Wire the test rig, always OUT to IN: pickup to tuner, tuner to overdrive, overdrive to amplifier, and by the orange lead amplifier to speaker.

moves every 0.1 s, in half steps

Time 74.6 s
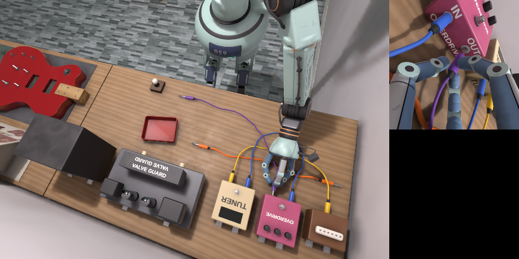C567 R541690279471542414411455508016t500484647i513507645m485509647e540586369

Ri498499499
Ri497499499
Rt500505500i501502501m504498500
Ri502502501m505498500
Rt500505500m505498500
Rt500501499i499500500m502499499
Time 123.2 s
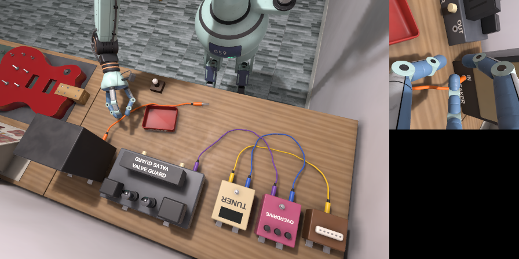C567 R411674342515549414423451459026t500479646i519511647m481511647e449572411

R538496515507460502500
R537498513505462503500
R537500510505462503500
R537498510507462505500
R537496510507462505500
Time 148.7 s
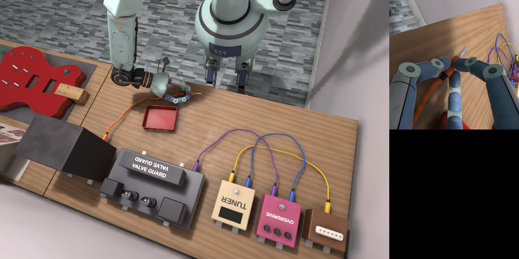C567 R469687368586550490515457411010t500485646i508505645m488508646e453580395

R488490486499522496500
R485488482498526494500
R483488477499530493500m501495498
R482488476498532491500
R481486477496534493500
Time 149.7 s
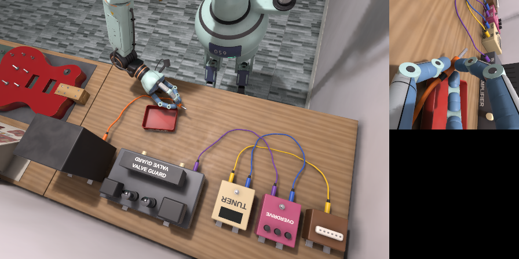C567 R459682355572540443461455420011t500485646i508505645m486508647e449577403

R473498481500534497500
R473500481500534497500
R475502482500534497500
R479500484500530497500m504497498
R480500486500524500500
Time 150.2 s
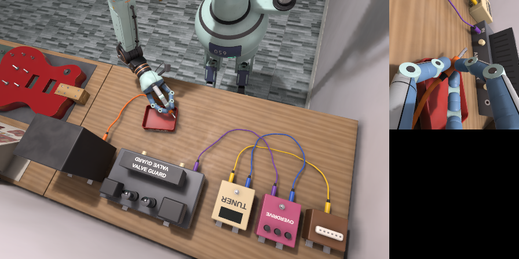C567 R451681349550539423436457436010t500486646i508505645m486508647e449576405

R483500489500520500500
R488500492500516500500
R493500495500510500500
hold
hold
hold
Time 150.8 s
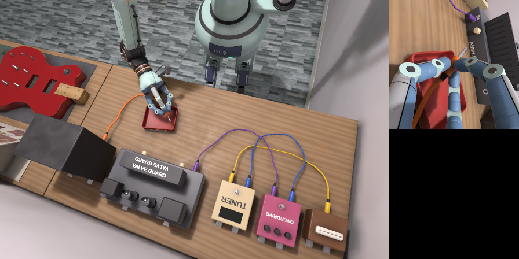C567 R449681347542539418430457443010t500486646i508505645m487508647e450575405

R496500498500506500500
R490500495502512499500
R487500490502516499500
R483500486502520499500
R479500484504526499500
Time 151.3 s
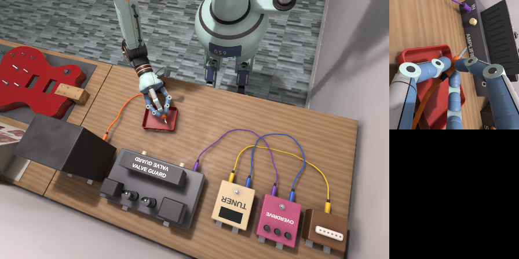C567 R445681345533540414424458451010t500486646i508505645m487508647e451574405

R476498484504530499500
R475500482506530498500
R472502482509530498500
R471502485510532497500
R471502485510532494500
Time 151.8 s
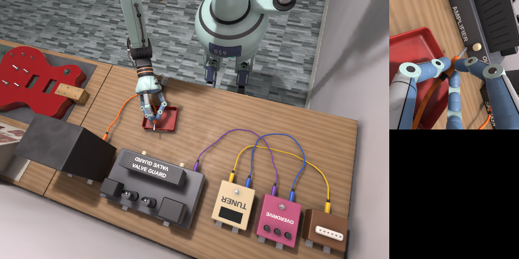C567 R437682340509545411412463472010t500486646i508505645m487508647e456570403

R471504485510530494500m504497498
R472504482510530494500
R473504481510528494500t500504498i499500499m506496497
R476506478510524494500i498499498m506495496
R477508472510520494500t500503499i501500500m504496498
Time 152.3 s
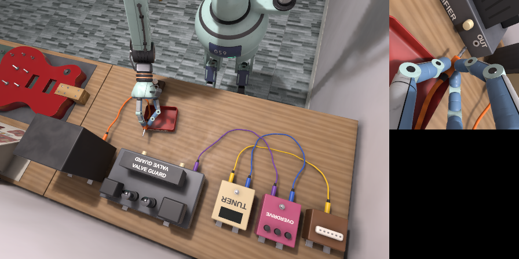C567 R429684335490554416405470492009t500486646i507505644m488509647e461567400

R479510468510516494500
R483512470509510495500m502496498
R487510475509506498500
R493506485
R499502496502502499500
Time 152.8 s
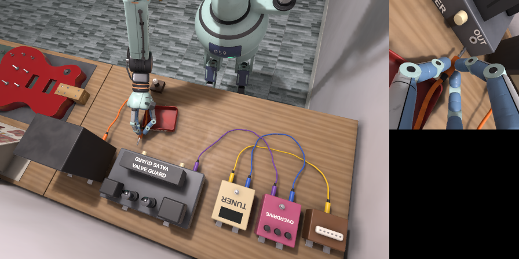C567 R425686328485561422403474499010t500486646i509505645m488509647e464568396

hold
R500500500500500500500
R499500498
R497500490498502501500
R493502482496502501500
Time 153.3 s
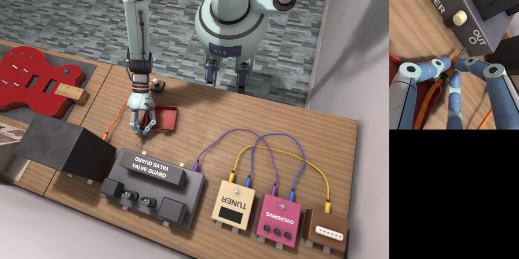C567 R425686328485561422403475499010t500486646i509505645m488509646e464569396

R492504478496502501500
R493502482496502501500
R495500488498502501500
hold
hold
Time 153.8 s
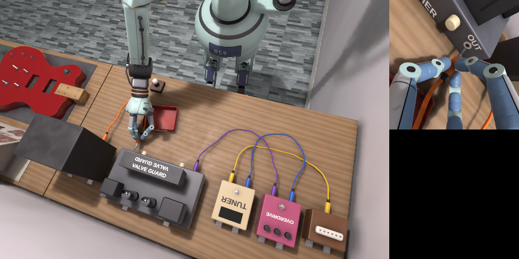C567 R423687323483558421404474502010t500486646i509505645m488509646e463571394

Rm502495499
hold
R499500496
R497500490
R496500485
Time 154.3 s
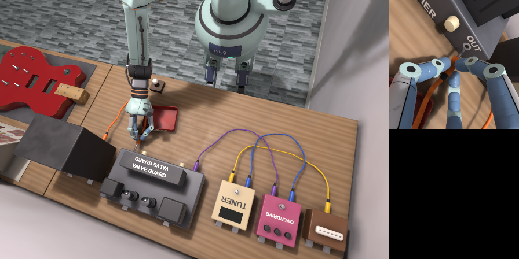C567 R423687322483558421404474502010t500486646i509505645m487508647e464571394

R496500485
R496500485
R496498485
hold
hold
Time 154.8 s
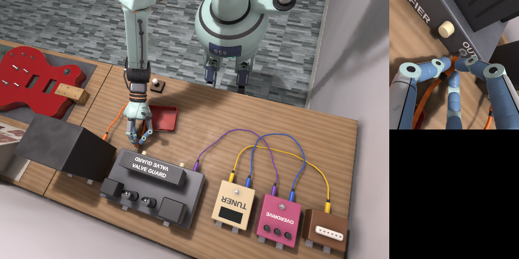C567 R422687319483559421404474502010t500486646i509505645m486507647e464572392

R499500498i499500499m505497497
Rm504497498
R499502498t500502499i500501500m503498498
R500506500496500501500t500501500i501500501m501499500
R501510502491502502500t500499500i502501501m499500500
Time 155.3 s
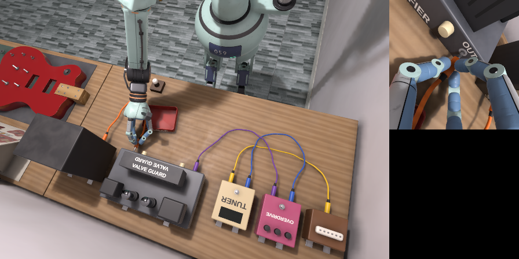C567 R422687319483557420404473502010t500486646i508505644m487508647e463573392

R503512503491502502500t500499500m498500500
R503514503491502502500m499500500
R503512503490502503500t500499500i502501500m498500500
R503512503493502504500t500499500
R501510502496502501500
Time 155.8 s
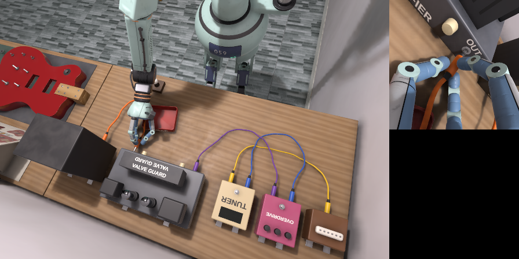C567 R422690320479550416404471506016t500484647i513507645m485509647e461577390

hold
R500502500500500500500i497499499
hold
Rt500505500i501501501m506497500
Rm506497499
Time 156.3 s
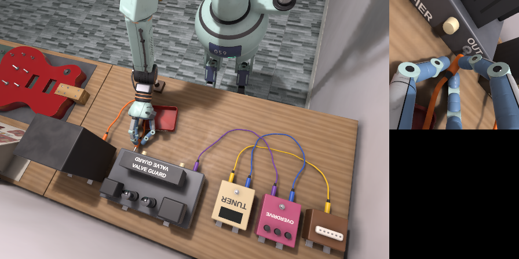C567 R422690320479549415405471507016t500484647i514507646m485508647e461577390

Rt500505500m506497499
Rt500507497i491495496m510495495
Rt500521486i472484480m527484479
Rt500533474i459477461m539477460
R500504497t500535471i456475453m541476454
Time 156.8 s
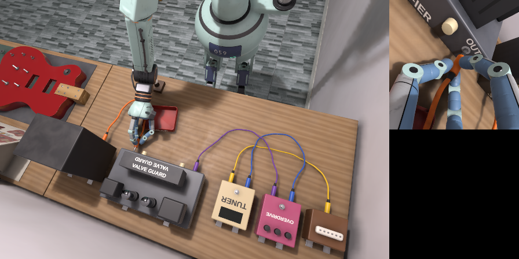C567 R422689320479548415405471507009t500490645i514508646m490506646e461577390

R498502494
R495500488t500532473i457475452
R495502481t500532474
R492502472t500531475i457475453m540476456
R489504465t500532473i458476456m540477455
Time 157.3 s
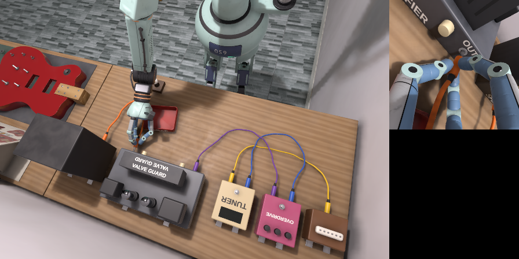C567 R421688319479549415405471507008t500490645i513507644m489504645e461577390

R486504459
R487506453t500534473i460477460
R487508453i463478464
R486514470t500529477i470478472m544494460
Rt500523481i472477474m540499469
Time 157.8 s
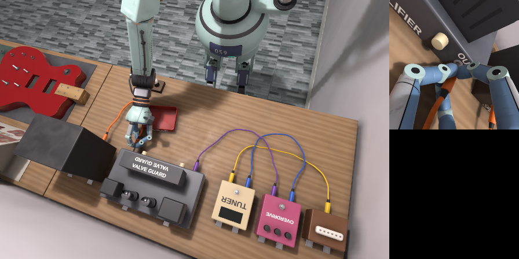C567 R421687314479547414405470507004t500498639i502509637m489484636e462578389

hold
hold
R492512481500506500500t500524481i472476471m540500470
R498504486494510502500
R497504484t500522483m540500469
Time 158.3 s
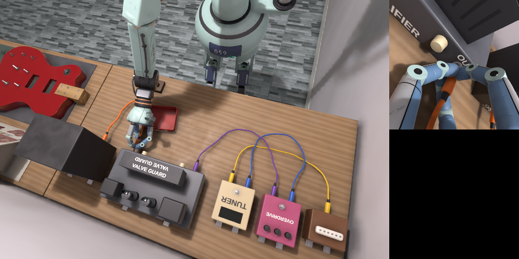C567 R422687313476543413405469511003t500500639i500509637m489484638e462579387

R492504481502504499500t500519485i477478476m538500472
R490504479t500515489i481480482m534502479
R491504476t500511493i486483489m529505486
R491504476t500508496i490485493m526507490
Rt500506497i492486495m524509492
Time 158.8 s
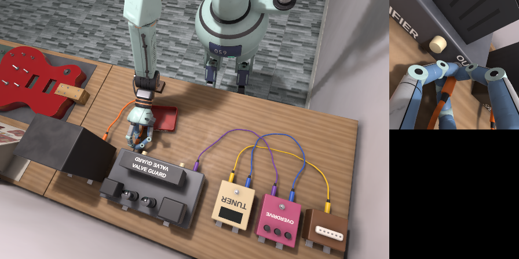C567 R421687313475544414405470512004t500499640i499509637m488485639e463579387

Rt500504498i495488497m522510494
Rt500503499i497489499m520511496
R493504480t500503498i497492499m518509496
R496504493t500500499i500494501m514510498
R501498510t500492503i506500504m504514503
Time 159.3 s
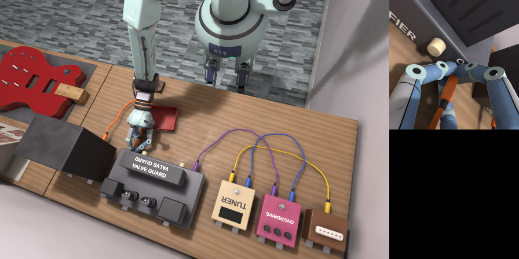C567 R421688311475544414405470512003t500496642i502508641m488488641e463580386

R502500514t500487504i512500505m497517505
R500502513t500488504i511503505m495518505
R498506510i508501503m496516504
R495506507m498513503
R498506507m500510502
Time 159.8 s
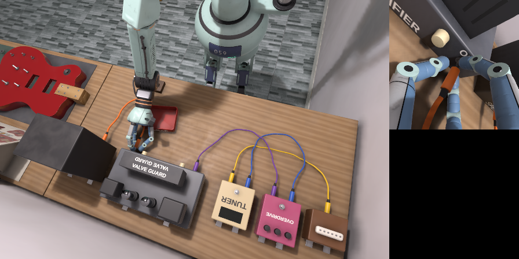C567 R421689314475544414405470512019t500483646i514508646m483510647e462580387

R499506508t500498500i502500500m501503500
Rm501499499
R500502503t500499500m501497499
R500500503
hold
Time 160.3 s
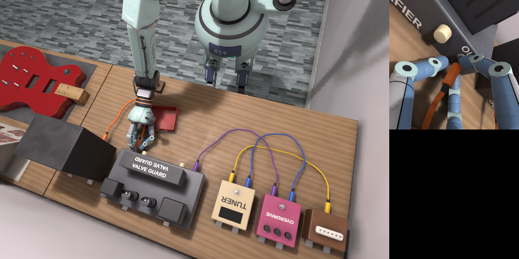C567 R421690315475545414405470512021t500482646i516509646m484510647e461580387

hold
hold
R500500503498498501500t500498500i501501500m498500500
R502498509497498500500
R504498515496498498500
R505500519496496498500
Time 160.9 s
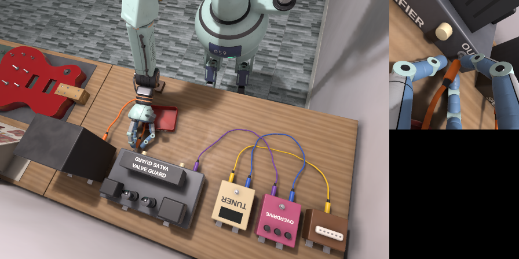C567 R421689317476543413405470511023t500480646i517510646m483510647e460580388

R505502519
R506502513
hold
R500500503
Rt500504500i496498500m505498500
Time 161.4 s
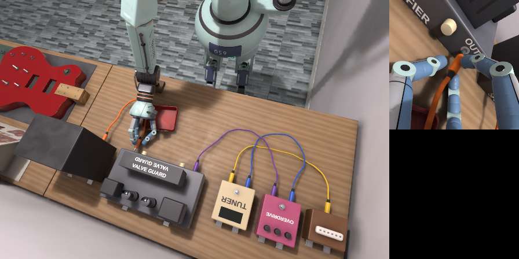C567 R422690320477542412405471510023t500480646i517510646m482510647e459580389

R500500500
Rt500504500i496498500m505498500
Rt500504500i500500499m505497500
Rt500504500i501500500m505497500
Rt500505500
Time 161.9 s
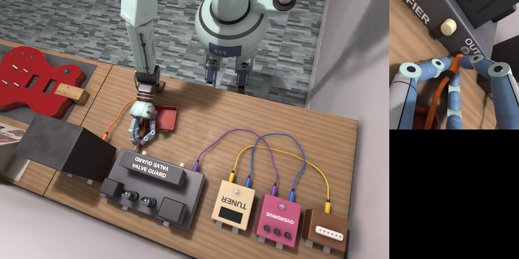C567 R422690320477542412405471510014t500486647i515509647m489507647e459580389

Rt500505498i492495497m507496496
Rt500515491i478487486m520488485
Rt500524483i467481474m530482473
Rt500526481i466480471m532481470
Rt500525483m531482472
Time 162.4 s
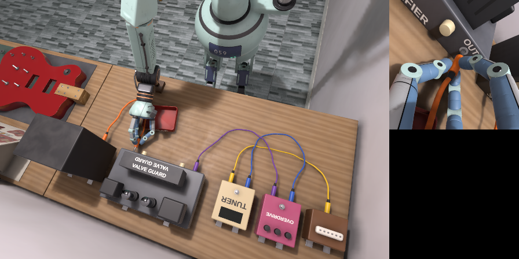C567 R422689320477542412405471511009t500489645i514508646m492505645e459580389

R500502500
R499498498i466481472
Ri466480471
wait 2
R500502497
R500504494
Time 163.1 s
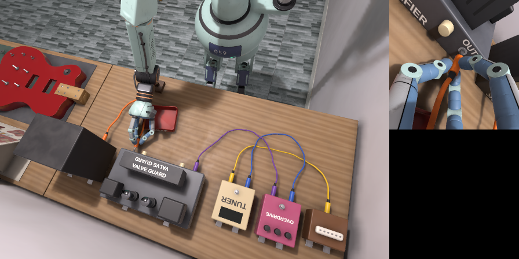C567 R422689320477542412405471511008t500489645i513508646m492505645e459580390

R499504490
R497504487i467481472m530483473
R496504483
R495504481
R495504481
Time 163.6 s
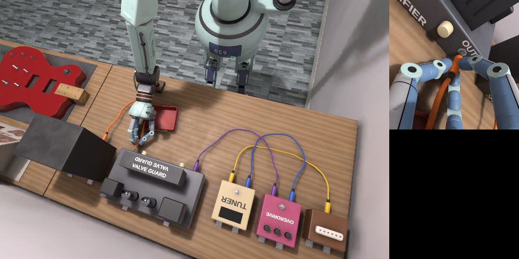C567 R422689319477542412405471511008t500489645i513508645m491505645e459580389

Ri468481473m531482472
hold
hold
R496506480t500528480i465479469m534481467
R493506477t500529479i464479468m535481466
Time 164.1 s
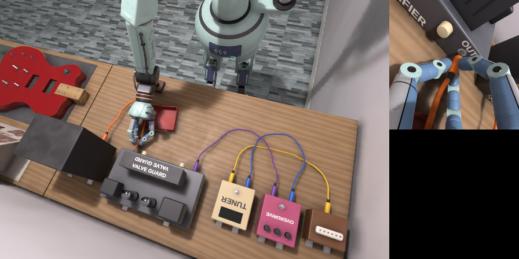C567 R422689319477542412405471511008t500488645i512508645m491504645e459580389

R492506475m536481465
R495506475
hold
R495506478
hold
hold
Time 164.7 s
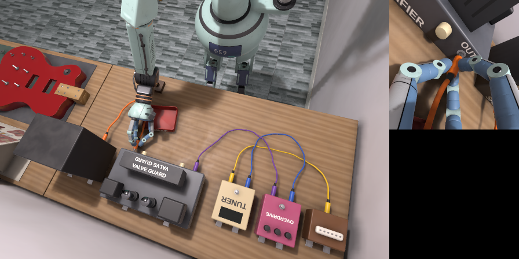C567 R421689318477541412405471511008t500488645i512508644m490503645e459581389

R493506477
R492504472
R491504471
R491502471
R491502468
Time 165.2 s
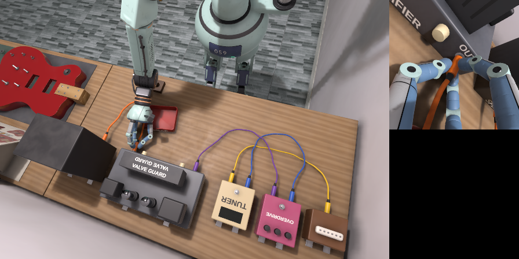C567 R420689316477542412405471511008t500488645i512508644m490503645e459582388

R491502468
R491502471
hold
hold
R499502490
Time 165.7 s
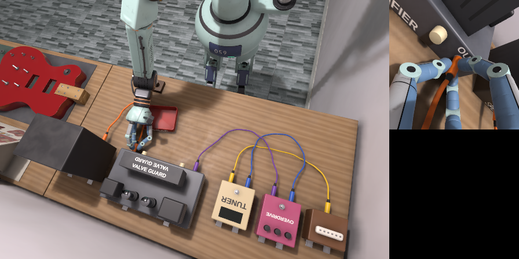C567 R420689314477542412405471511008t500488645i511508644m490502645e460582388

R503504500
R504502502
Rt500523486i471483478m529485476
Rt500508496i489493494m511494494
Rt500499500i501500500m499500500
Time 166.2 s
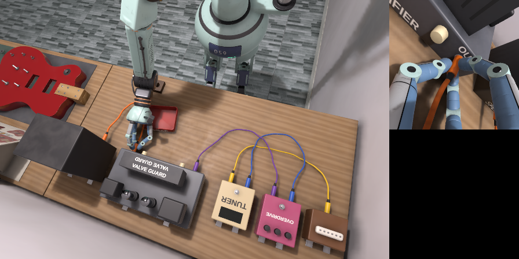C567 R420689315477541412405471511009t500488645i512508645m490504646e460582388

Rt500497500i503501500m497501500
Rt500495500i505502500m496502500
Rt500493500i506503500m493505499
Rt500494501i507503501m493506500
Ri502500501m496504500
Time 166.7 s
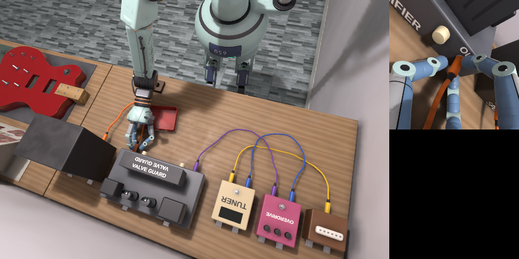C567 R420689315477542412405471510024t500480646i518512645m483508646e460581388

Ri500499501m498502501
hold
hold
hold
R505482512501500502500m501500500
R511464525506498500500
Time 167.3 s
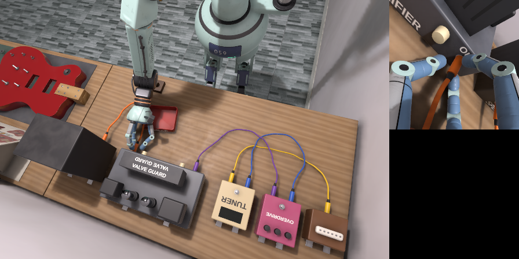C567 R421688316477543412405470510026t500479646i518511646m481510646e460580389

R518452537515492503500
R528448542525486505500
R536458543529484507500
R543472542531484505500
R550484541531484505500
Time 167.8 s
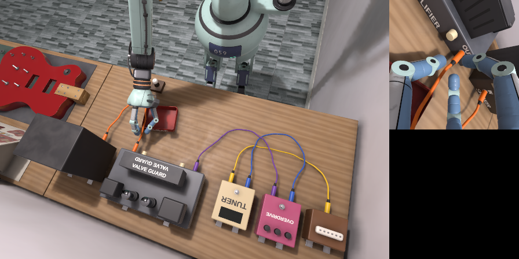C567 R429677327484560421406466493026t500479646i518511646m482510646e470562399

R555492543529484507500
R552500537522488505500
R543504529514494501500
R524506516
R507502505503498500500
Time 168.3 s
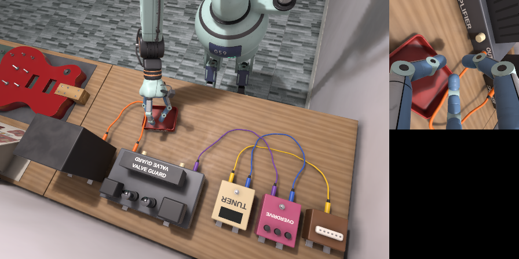C567 R441677336488572431409465479026t500479646i518511646m482510646e478554403

hold
R500500500
R500504500
R502518499
R502534499
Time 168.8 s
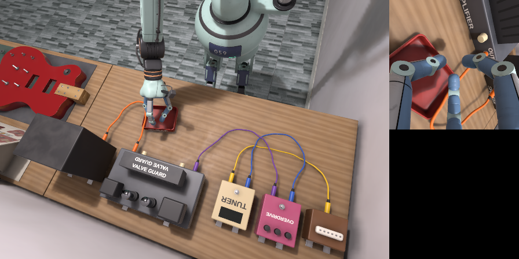C567 R441678336489572431409465478026t500479646i518511646m482510646e477555402

R502546499
R500552500
R500544500
R500532497
R500516487
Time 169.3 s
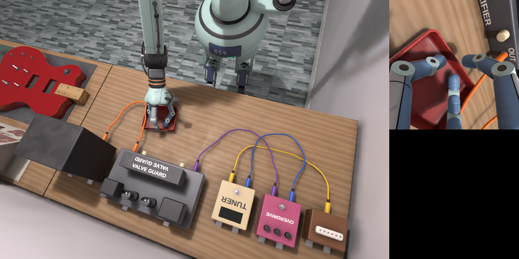C567 R441690335489572432409465478026t500479646i518511646m482510646e472563396

R498506476
R497500466
R498500460
R499500464
R500500472m500501500
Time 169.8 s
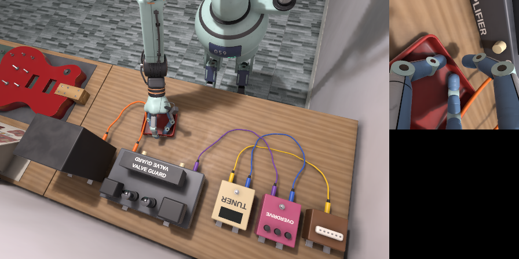C567 R441691327489572432409465478026t500479646i518511646m482510646e472566392

R500498484
hold
hold
hold
R499484508
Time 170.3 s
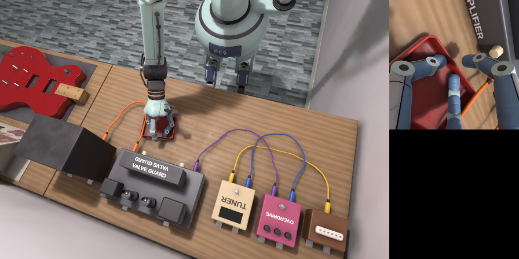C567 R441691325489572432409465478026t500479646i518511646m481511647e473566391

R501464517
R504436520
R503414519
R501402523
R502398527t500493500i506503500m494503500
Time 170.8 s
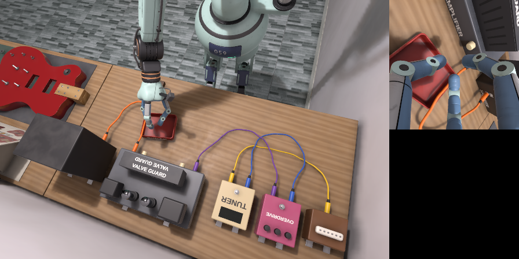C567 R441670331489572431409465478027t500479646i518511646m481511646e481553403

R503400529t500483500i515508500m486508500
R503404529
R502422524t500490500
R501442517500502500500
R499468508m498501500
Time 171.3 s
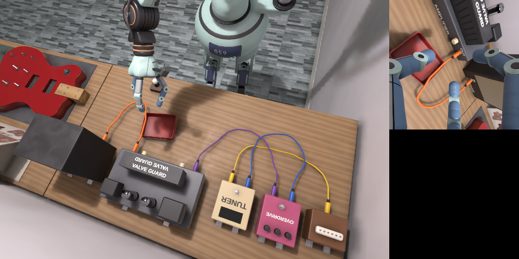C567 R442649337488572432409465479059t500462646i533519646m468519647e494541419

hold
hold
hold
hold
hold
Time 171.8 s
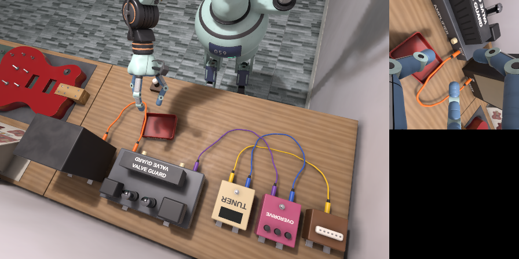C567 R442649337488572432409465479060t500462646i533519646m467519647e495541420

hold
hold
hold
hold
hold
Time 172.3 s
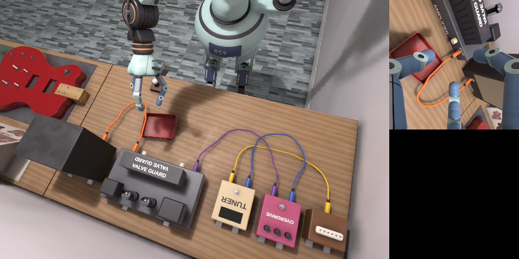C567 R442649337488572432409465479060t500462646i533519646m467519647e495541420

done
